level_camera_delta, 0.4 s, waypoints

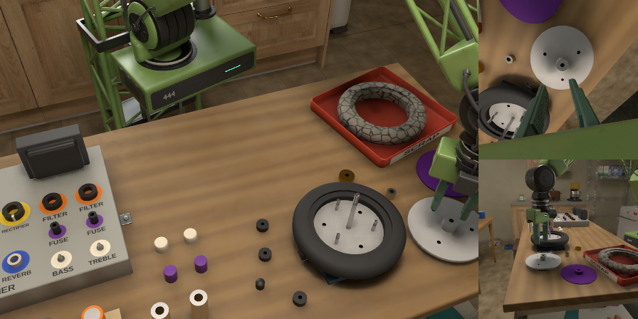R 369 685 523, 0 100 -1, 90 0 -44, 38. Base. Camera 769, 0 73 68, 100 0 0

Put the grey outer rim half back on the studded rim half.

R524522514501461501500 B500500500
